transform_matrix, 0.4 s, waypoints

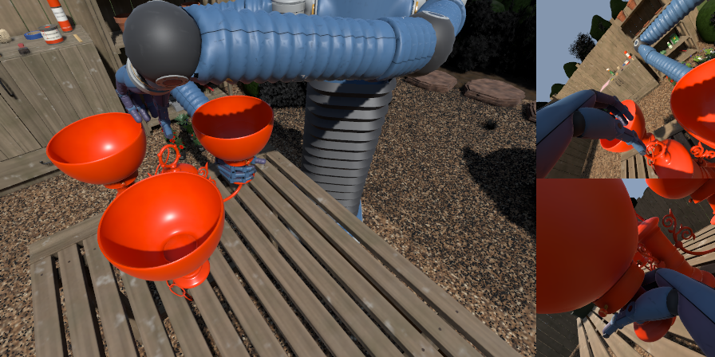R 584 -281 157, 41 91 -1, 91 -41 0, 25, tips 15 6 146, 22 50 141, 6 43 138, -10 54 137. L 712 -424 371, -16 -22 -96, 55 79 -28, 44, tips 15 -12 144, 23 -71 142, 6 -72 142, -10 -72 137. Camera 1111 -134 651, -70 -14 -70, -17 99 -3
right matrix: 0.002 0.912 0.411 0.584 0.007 -0.411 0.911 -0.281 1.000 0.001 -0.007 0.157; gripper: 0.025; thumb: 0.015 0.006 0.146; index: 0.022 0.050 0.141; middle: 0.006 0.043 0.138; ring: -0.010 0.054 0.137
left matrix: -0.823 0.545 -0.162 0.712 0.569 0.792 -0.224 -0.424 0.006 -0.276 -0.961 0.371; gripper: 0.044; thumb: 0.015 -0.012 0.144; index: 0.023 -0.071 0.142; middle: 0.006 -0.072 0.142; ring: -0.010 -0.072 0.137

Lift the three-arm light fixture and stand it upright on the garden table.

right matrix: -0.002 0.911 0.413 0.584 -0.002 -0.413 0.911 -0.281 1.000 0.001 0.003 0.155; gripper: 0.010; thumb: 0.013 0.020 0.146; index: 0.020 0.034 0.135; ring: -0.011 0.054 0.137
left matrix: -0.825 0.543 -0.159 0.711 0.566 0.794 -0.222 -0.425 0.005 -0.273 -0.962 0.355; thumb: 0.015 -0.011 0.144; middle: 0.006 -0.071 0.142
